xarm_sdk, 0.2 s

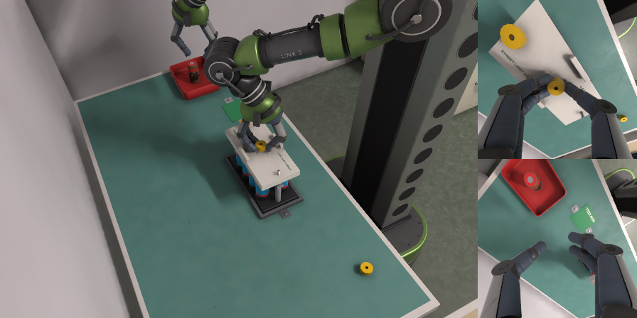R 368 -287 900, 0 0 -100, -85 53 0, 34, tips 0 -26 145, 12 25 147, -12 25 147. L 344 34 833, 0 -2 -100, -74 67 -1, 17, tips 0 17 145, 12 -17 146, -12 -16 147. Base. Camera 635 618 1557, -24 -60 -76, -90 43 -6
right.set_servo_cartesian([368.1, -286.7, 900.3, 180.0, -0.2, -122.2])
right.set_gripper_position(228)
right.move_thumb(0.0, -25.8, 145.5)
right.move_index(11.5, 24.9, 147.0)
right.move_middle(-11.5, 25.2, 146.9)
left.set_servo_cartesian([344.3, 34.3, 832.6, -179.3, -0.6, -132.3])
left.set_gripper_position(112)
left.move_thumb(0.0, 17.2, 145.0)
left.move_index(11.5, -17.0, 146.2)
left.move_middle(-11.5, -16.1, 146.6)
base.move(0.0, 0.0, 0.0)

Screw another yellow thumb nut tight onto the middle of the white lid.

right.set_servo_cartesian([367.8, -287.0, 900.3, 180.0, -0.1, -122.2])
right.set_gripper_position(227)
right.move_thumb(0.0, -26.1, 145.5)
right.move_index(11.5, 24.8, 147.1)
right.move_middle(-11.5, 25.2, 147.0)
left.set_servo_cartesian([346.1, 34.0, 833.5, -179.9, 0.1, -173.3])
left.set_gripper_position(14)
left.move_thumb(0.0, 7.4, 141.8)
left.move_index(11.5, -10.1, 144.1)
left.move_middle(-11.5, -9.5, 144.4)
base.move(0.1, -0.2, 0.0)
